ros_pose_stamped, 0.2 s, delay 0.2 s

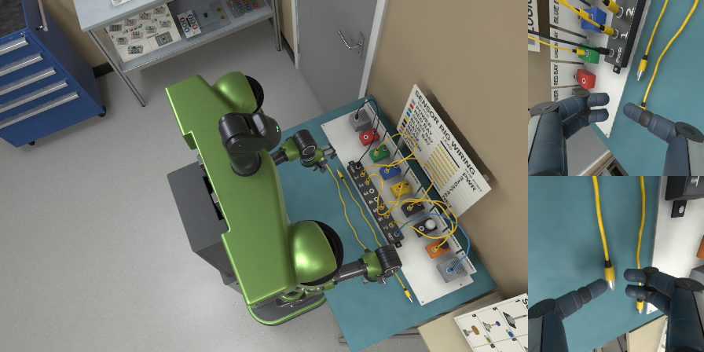R 354 -275 880, 35 -9 -93, 94 0 35, 20, tips 0 -19 129, 12 18 130, -12 18 130. L 375 217 958, 69 0 -72, -71 -15 -69, 17, tips 0 18 129, 12 -17 130, -12 -16 130. Base. Camera 8 -379 2434, 6 40 -92, 92 -38 -11
right_pose: {position: {x: 0.3545, y: -0.2753, z: 0.8798}, orientation: {x: 0.701, y: 0.689, z: 0.094, w: 0.156}}
right_gripper: {position: 0.0203}
right_thumb: {thumb_x: 0.0000, thumb_y: -0.0192, thumb_z: 0.1291}
right_index: {index_x: 0.0115, index_y: 0.0180, index_z: 0.1303}
right_middle: {middle_x: -0.0115, middle_y: 0.0184, middle_z: 0.1301}
left_pose: {position: {x: 0.3746, y: 0.2168, z: 0.9575}, orientation: {x: -0.703, y: 0.605, z: -0.285, w: 0.244}}
left_gripper: {position: 0.0167}
left_thumb: {thumb_x: 0.0000, thumb_y: 0.0175, thumb_z: 0.1292}
left_index: {index_x: 0.0115, index_y: -0.0166, index_z: 0.1301}
left_middle: {middle_x: -0.0115, middle_y: -0.0160, middle_z: 0.1303}
base: {forward: 0.0000, left: 0.0000, turn_left: 0.000}

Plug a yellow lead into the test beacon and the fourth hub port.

right_pose: {position: {x: 0.3545, y: -0.2753, z: 0.8797}, orientation: {x: 0.701, y: 0.689, z: 0.094, w: 0.156}}
right_gripper: {position: 0.0206}
right_thumb: {thumb_x: 0.0000, thumb_y: -0.0186, thumb_z: 0.1285}
right_index: {index_x: 0.0115, index_y: 0.0182, index_z: 0.1303}
right_middle: {middle_x: -0.0115, middle_y: 0.0181, middle_z: 0.1302}
left_pose: {position: {x: 0.3739, y: 0.2617, z: 0.8945}, orientation: {x: -0.735, y: 0.644, z: -0.111, w: 0.180}}
left_gripper: {position: 0.0169}
left_thumb: {thumb_x: 0.0000, thumb_y: 0.0172, thumb_z: 0.1292}
left_index: {index_x: 0.0115, index_y: -0.0166, index_z: 0.1300}
left_middle: {middle_x: -0.0115, middle_y: -0.0161, middle_z: 0.1303}
